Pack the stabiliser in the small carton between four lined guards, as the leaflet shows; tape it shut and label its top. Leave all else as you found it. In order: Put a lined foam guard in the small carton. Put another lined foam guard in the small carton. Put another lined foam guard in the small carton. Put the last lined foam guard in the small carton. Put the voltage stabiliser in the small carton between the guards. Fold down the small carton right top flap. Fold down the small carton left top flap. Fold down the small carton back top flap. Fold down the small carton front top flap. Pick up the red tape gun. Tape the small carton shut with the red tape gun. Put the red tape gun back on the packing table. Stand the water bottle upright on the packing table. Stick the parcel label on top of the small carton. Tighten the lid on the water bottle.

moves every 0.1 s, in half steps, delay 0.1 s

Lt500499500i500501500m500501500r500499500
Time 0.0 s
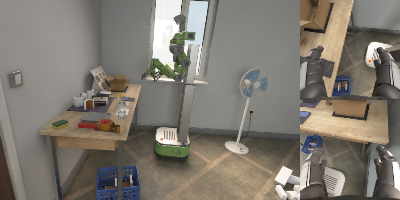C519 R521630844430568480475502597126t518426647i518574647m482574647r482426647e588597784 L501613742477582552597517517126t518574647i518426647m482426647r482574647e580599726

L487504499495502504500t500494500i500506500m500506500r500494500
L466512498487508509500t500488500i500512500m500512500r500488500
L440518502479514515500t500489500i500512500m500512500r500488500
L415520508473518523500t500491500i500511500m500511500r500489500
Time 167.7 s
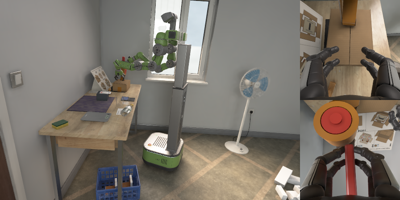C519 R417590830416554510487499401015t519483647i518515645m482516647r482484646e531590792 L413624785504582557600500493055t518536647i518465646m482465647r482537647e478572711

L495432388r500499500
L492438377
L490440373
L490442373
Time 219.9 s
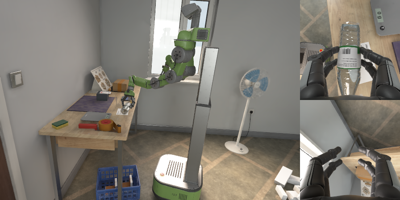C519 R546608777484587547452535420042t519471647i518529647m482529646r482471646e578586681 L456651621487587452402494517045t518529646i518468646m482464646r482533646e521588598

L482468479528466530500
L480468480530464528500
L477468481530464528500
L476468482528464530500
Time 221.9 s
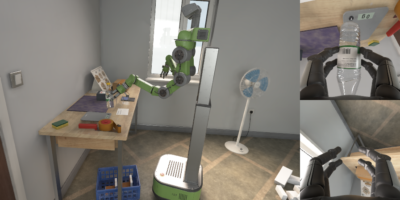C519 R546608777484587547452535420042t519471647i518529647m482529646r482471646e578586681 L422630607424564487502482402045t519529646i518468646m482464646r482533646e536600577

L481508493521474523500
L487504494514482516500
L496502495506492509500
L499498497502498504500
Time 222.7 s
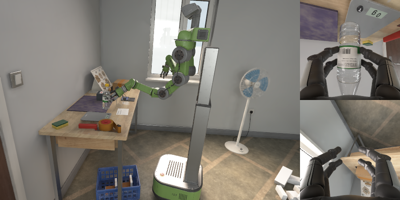C519 R546608777484587547452535420042t519471647i518529647m482529646r482471646e578586681 L417632605417553480524500403045t519529646i518468646m482464646r482533646e535602578

B477500500
Lt500481494m500532490 B461500500
B450500500
L518486495 B444500500
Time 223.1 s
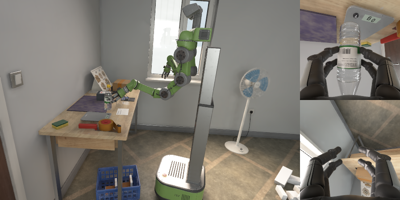C519 R552609775485587547452535420042t519471647i518529647m482529646r482471646e586586678 L424633603418554480524499403045t519529646i518468646m482464646r482533646e544602575

L509490496 B445500500
B453500500
B466500500
B483500500
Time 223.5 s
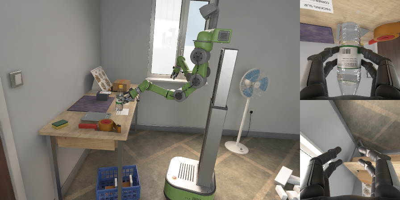C519 R578607768483586547451535420042t519471647i518529647m482529646r482471646e608586672 L449630596417552480523500403045t519529646i518468646m482464646r482533646e565602569

hold
hold
hold
hold
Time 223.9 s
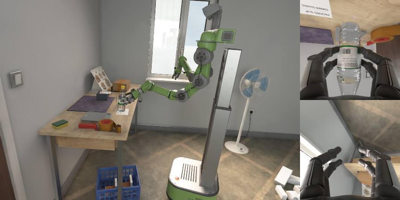C519 R579608768484587547452535420042t519471647i518529647m482529646r482471646e612586671 L451632595418553480524500403045t519529646i518468646m482464646r482533646e569602568

hold
hold
hold
hold
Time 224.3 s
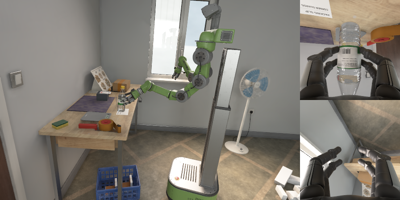C519 R580608767484587547452535420042t519471647i518529647m482529646r482471646e612586671 L452631595417553480523500403045t519529646i518468646m482464646r482533646e570602568

hold
hold
L506516499501500498500
L507534500502500497500i501530490m501532490r501467488
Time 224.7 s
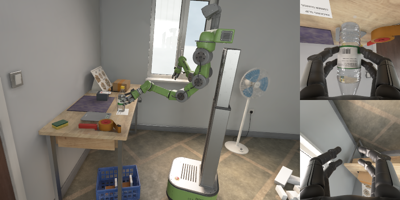C519 R579608768484587547452535420042t519471647i518529647m482529646r482471646e612586671 L451632595418553480524500403045t519529646i518468646m482464646r482533646e569602568

L509546501502500497500
L506542502502500497500
L504532500
L501520498
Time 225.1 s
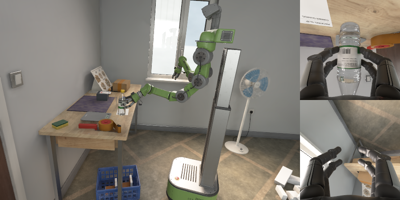C519 R580608767484587547452535420042t519471647i518529647m482529646r482471646e612586671 L452642596419556481524500403045t519529646i518468646m482464646r482533646e569603569

L501514498
L504512498
L504512498
L504512498
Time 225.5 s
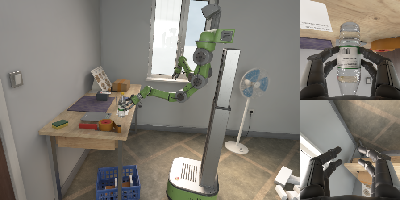C519 R580608767484587547452535420042t519471647i518529647m482529646r482471646e612586671 L452646596419556481524500403045t519529646i518468646m482464646r482533646e569603569

Li501530490m501532490r501467488
Li501530490m501532490r501467488
Lt499481495i501530490m501532490r501467488
Li501530490m501532490r501467488
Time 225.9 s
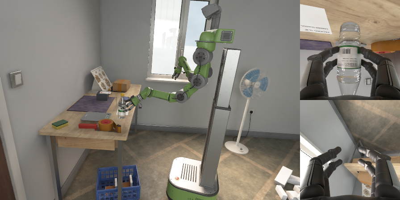C519 R580608767484587547452535420042t519471647i518529647m482529646r482471646e612586671 L452647596419556481524500403045t519529646i518468646m482464646r482533646e569603569

Li501530490m501532490r501467488
Li501530490m501532490r501467488
Li501530490m501532490r501467488
L503496499i501530490m501532490r501467488
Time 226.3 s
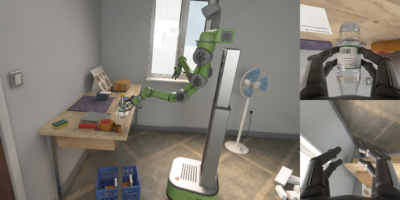C519 R580608767484587547452535420042t519471647i518529647m482529646r482471646e612586671 L452647596419556481524500403045t518529646i518468646m482464646r482533646e569603569

Li501530490m501532490r501467488
Li501530490m501532490r501467488
Li501530490m501532490r501467488
Li501530490m501532490r501467488
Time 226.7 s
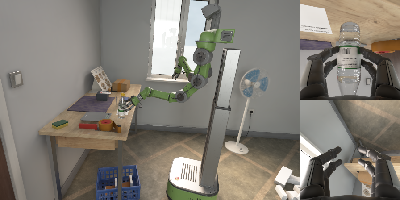C519 R580608767484587547452535420042t519471647i518529647m482529646r482471646e612586671 L452647596419556481524500403045t518529646i518468646m482464646r482533646e569603569

Rt499505500i500495500m500495500r500505500 L501498498t500490498i501516497m501517497r501483496
Lt500499500i500501500m500501500r500499500
Rt500505500i500495500 Lt500501500i500499500m500499500r500501500
Rt500501500i500498500m500499500r500501500 Lt500501500i500499500m500499500r500501500
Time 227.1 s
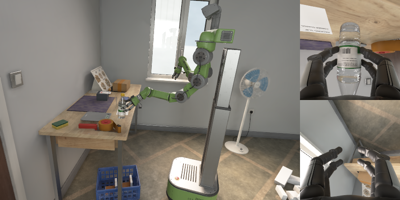C519 R580608767484587547452535420035t518475647i518526647m482526646r482474646e612586671 L452647596419556481524500403047t519530646i518467646m482463646r482534646e569603569

Rt500506498i500491498m500492498r500508498 Lt500501500i500499500m500499500r500501500
Rt500501500i500498500m500498500r500502500 Lt500502500i500498500m500499500r500501500
Rt500504499i500495499m500495499r500505499 Lt500511500i500492500m500493500r500508500
Rt500498501i500502501m500502501r500499501 Lt500515500i500488500m500486500r500514500
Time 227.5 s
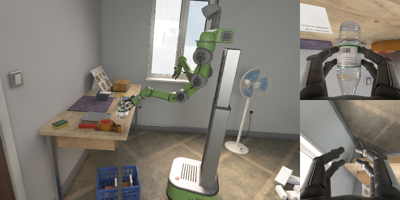C519 R580608767484587547452535420025t518479646i518520646m482521646r482479646e612586671 L452647596419556481524500403052t519533647i518465646m482460647r482537647e569603569

Rm500501501r500499501 Lm500489500r500511500
Lm500496500r500505500
Lm500502500
Lm500504500r500499500
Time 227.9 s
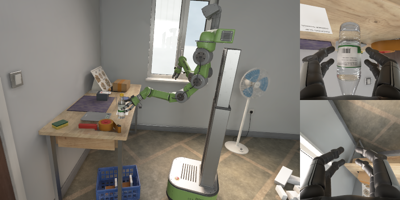C519 R580608767484587547452535420027t518478646i518521647m482522647r482478647e612586671 L452647596419556481524500403077t519546647i518454646m482449647r482548647e569603569

R495498492500498500500 L512494500
R484498485500494500500 L533488504
R468498473500490500500 L549480509
R455498462498486499500 L559474511
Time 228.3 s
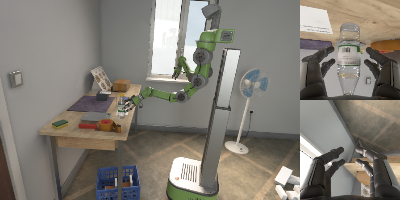C519 R578608766483587547453535419027t518478646i518521647m482522647r482478647e612586671 L455646596419556481524500403077t519547647i518453646m482452647r482547647e571604568

R443498455498482499500 L555458511
R430498449498480499500 L542438508
R421498445497478501500 L530414505
R418500443497476501500 L523394501
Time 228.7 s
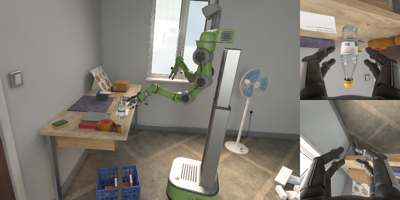C519 R566608758479587544464535414027t518478646i518521647m482522647r482478647e610587668 L466637599419556481523500403077t519547647i518453646m482453647r482547647e578604565

R420500443498474499500 L516382489498496499500
R421498441498474499500 L509380470498490499500
R422498439499476502500 L498386447500482500500
R425498436501476503500 L487398423500476500500
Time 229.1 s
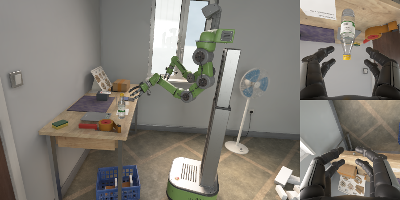C519 R549608746473588539480534408027t518478646i518521647m482522647r482478647e607586665 L469614597420556479526500403077t519547647i518453646m482453647r482547647e578601565

R428500434501474503500 L477414405500474500500
R429500432499474502500 L468432393500476500500
R431498430499476502500 L466448393506478502500
R431498433501476503500 L469464407521480504500
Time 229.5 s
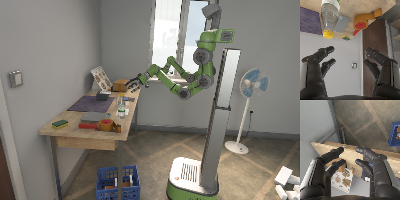C519 R532609732465588533496534406027t518478646i518521647m482522647r482478647e605586663 L465596578424556466541500409077t519547647i518453646m482453647r482547647e572596566

R439500440501478503500 L478476427533482507500
R448500448501482503500 L486482447544486509500
R462498459501486503500 L495486464542488508500
R473498471501490503500 L497490475533490507500
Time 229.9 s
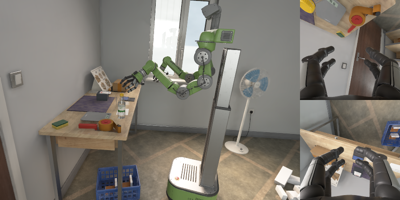C519 R519609719460587528510535407027t518478646i518521647m482522647r482478647e602586662 L459591563427561470552522417077t519547647i518453646m482453647r482547647e568594562

R483498482501494503500 L499496483521494504500
hold
R499500497500498500500
L502498501
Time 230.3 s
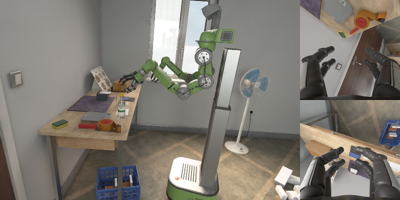C519 R514608715458586527514536408027t518478646i518521647m482522647r482478647e601587661 L459590559426563477555537425077t519547647i518453646m482453647r482547647e568593560

R503498499
hold
hold
R503498502 L503500499
hold
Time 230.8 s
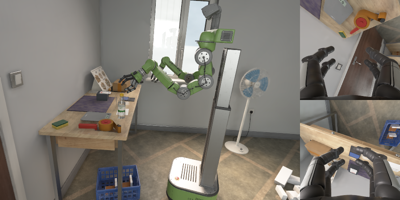C519 R514608715458587526515535408027t518478646i518521647m482522647r482478647e601586661 L459590559426563477555537425077t519547647i518453646m482453647r482547647e568593560

hold
hold
B500499500
B502496501
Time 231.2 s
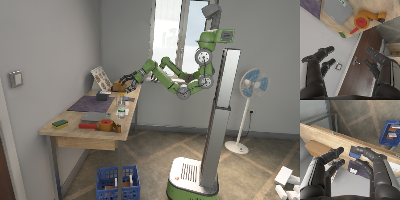C519 R514608715458587526515535408027t518478646i518521647m482522647r482478647e600586662 L459590559426563477555537425077t519547647i518453646m482453647r482547647e568593560

B504490502
B507485503
B510480504
B513475505
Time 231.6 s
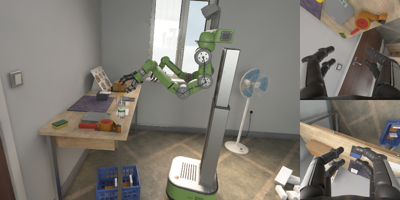C519 R513608719457587526516536408027t518478646i518521647m482522647r482478647e600586665 L458590562426563476555537425077t519547647i518453646m482453647r482547647e567593564

B515470506
B516465507
B518461508
B521457509
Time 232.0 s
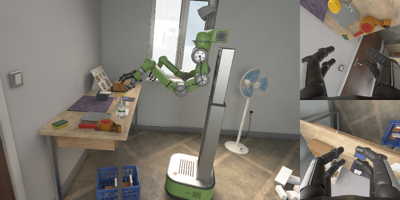C519 R507608734457587525518536408027t518478646i518521647m482522647r482478647e595586683 L456590576427563475557537426077t519547647i518453646m482453647r482547647e565593580

B523453509
B525449510
R501502503 B526446511
L502498504 B528443512
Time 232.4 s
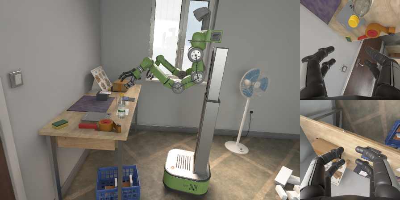C519 R500608750456587524520536409027t518478646i518521647m482522647r482478647e590586699 L453590591427563473559537428077t519547647i518453646m482453647r482547647e562593596

B529440512
B531438512
B532436513
B533434514
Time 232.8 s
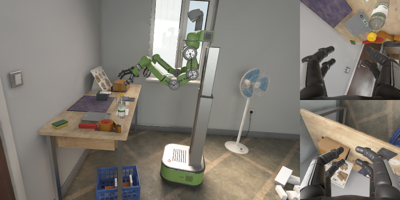C519 R488608777455587522524536410027t518478646i518521647m482522647r482478647e579586732 L447590616428563470562537430077t519547647i518453646m482453647r482547647e556593628

B533432514
B533432513
B533431514
B534431514
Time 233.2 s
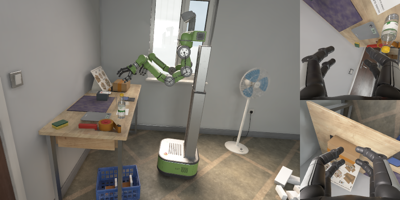C519 R476609800455587521527535410027t518478646i518521647m482522647r482478647e570586754 L441590638430563467564537432077t519547647i518453646m482453647r482547647e550593649

B534431514
B534432514
B533433514
B532434513
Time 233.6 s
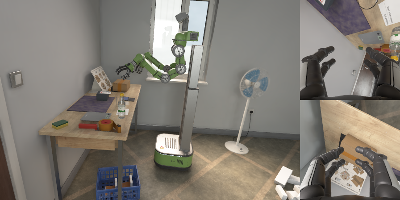C519 R462609825454587519530535412027t518478646i518521647m482522647r482478647e558586783 L434590662431563464567537435077t519547647i518453646m482453647r482547647e542593678

B531436513
B530439512
B529441512
B528444511
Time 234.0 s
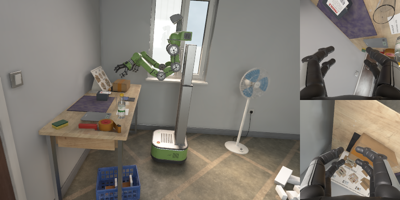C519 R447609851453587517534535413027t518478646i518521647m482522647r482478647e542586816 L425590687432563461569537438077t519547647i518453646m482453647r482547647e532593710

B526447511
B524450510
B522454509
B520458508
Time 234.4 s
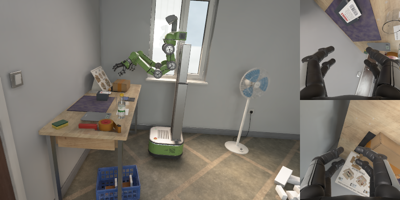C519 R434609869453587515537535414027t518478646i518521647m482522647r482478647e531586837 L418590704434563459571536440077t519547647i518453646m482453647r482547647e524593731

B518463508
B516467507
B514472506
B511477505
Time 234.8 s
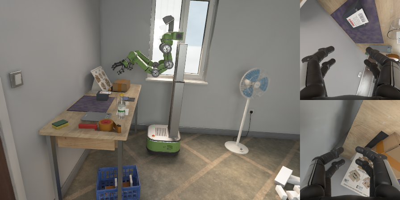C519 R426609881452587514538535415027t518478646i518521647m482522647r482478647e524586851 L413590715435563458573536442077t519547647i518453646m482453647r482547647e519593744

B509481504
B506486502
B504492501
hold
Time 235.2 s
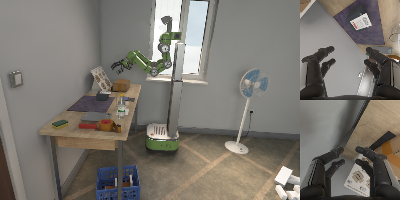C519 R423609886452587514539535415027t518478646i518521647m482522647r482478647e520586856 L411590721435563457573536442077t519547647i518453646m482453647r482547647e516593750

hold
L503504492502500501500i500501500
R504498498 L503518488511496505500t500495500i500506500m500506500r500494500
R507500500 L502536482525492509500t500489500i500512500m500512500r500488500
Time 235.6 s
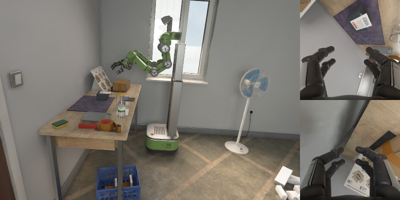C519 R423608885452587514539536415027t518478646i518521647m482522647r482478647e520586856 L411591719435563458573538443077t519547647i518454646m482453647r482547647e516593750

R507500500 L504554472538490515500t500489500i500512500m500512500r500488500
R507500500 L505570463546488517500t500489500i500512500m500512500r500488500
L507580455553484517500t500488500i500512500m500512500r500488500
R504498498 L506580454556484516500t500488500i500512500m500512500r500488500
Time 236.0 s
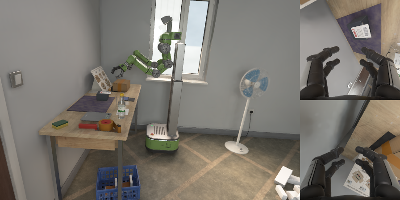C519 R424609885452587514539535415027t518478646i518521647m482522647r482478647e521587856 L411603713431567471572559463050t519533647i518467647m482466647r482533647e521596747

L506580454554484515500t500497499i500504499m500505499r500495499
L505574458549484512500t500490497i500515496m500516496r500485496
L504558467540488508500t500497500i500503500m500504500r500497500
L502540478529492506500t500493499i500509498m500509498r500491498
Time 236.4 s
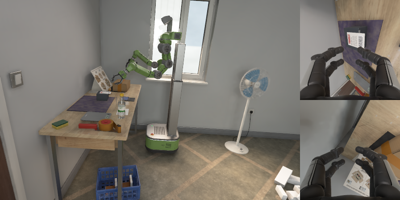C519 R424609885452587514539536415027t518478646i518521647m482522647r482478647e521587856 L412620705427568489568573497026t519522645i518480645m482480645r482520645e524599744

L505520489517496503500t500502502i500497502m500496502r500503502
L505506496m500497501
Lt500502501i500496502
hold
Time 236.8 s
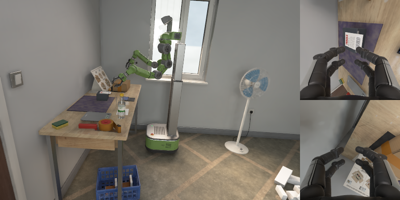C519 R424609885452587514539536415027t518478646i518521647m482522647r482478647e521587856 L412624702426567494567574507026t519522647i518480646m482479646r482521646e524599743

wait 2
R500500500 L499498502
hold
L501498503
hold
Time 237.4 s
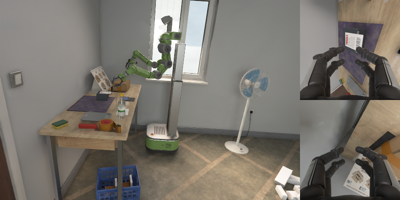C519 R424609885452587514539535415027t518478646i518521647m482522647r482478647e521587856 L412624703426567494567574506027t519522647i518479647m482478646r482522647e524599743

R502498501
hold
L500512500
L499534502
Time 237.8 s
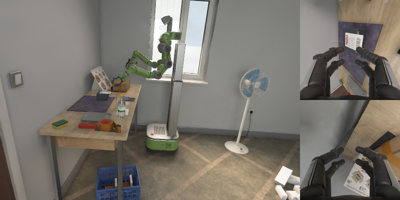C519 R424609885452587514539535415027t518478646i518521647m482522647r482478647e521587856 L412624703426567494567574506027t519522647i518479647m482478646r482522647e524599743

L495558504
L492572505
L491574504
L487562501
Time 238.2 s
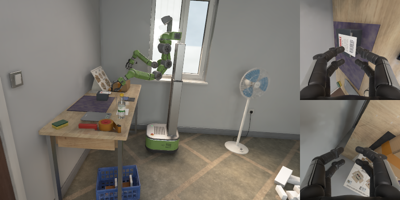C519 R424609885452587514539535415027t518478646i518521647m482522647r482478647e521587856 L410637704426567494567574506027t519522647i518479647m482478646r482522647e524601743

L481546500
L477530499
L475516498
L473504497
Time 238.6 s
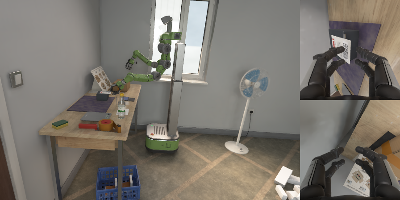C519 R424609885452587514539536415027t518478646i518521647m482522647r482478647e521587856 L405646704426567494567574506027t519522647i518479647m482478646r482522647e521602742

L478498498
hold
hold
hold
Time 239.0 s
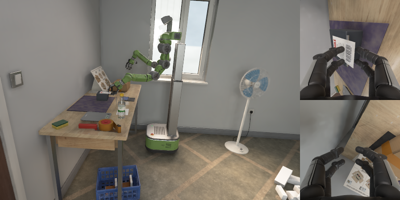C519 R424609885452587514539536415027t518478646i518521647m482522647r482478647e521587856 L401647703426567494567574506027t519522647i518479647m482478646r482522647e517601740

hold
Lt500497500i500503500m500502500r500497500
Lt500495500i500505500m500504500r500495500
Lt500495500i500505500m500504500r500495500
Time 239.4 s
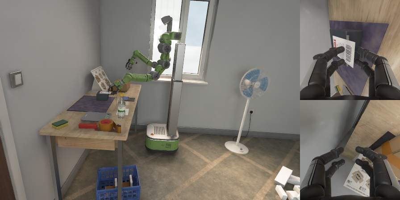C519 R424609885452587514539536415027t518478646i518521647m482522647r482478647e521587856 L401646703426567494567574506025t519520647i518480647m482479646r482520647e517602741

Lt500495500i500505500m500504500r500495500
Lt500495500i500505500m500504500r500495500
Lt500495500i500505500m500504500r500495500
Lt500495500i500505500m500504500r500495500
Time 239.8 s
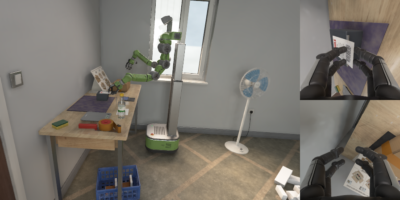C519 R424609885452587514539536415027t518478646i518521647m482522647r482478647e521587856 L401646703426567494567574506012t519514647i518486647m482484646r482514647e517602741

Lt500495500i500506500m500505500r500495500
Lt500495500i500506500m500505500r500495500
Lt500495500i500506500m500505500r500495500
Lt500499500i500501499m500505500r500494500
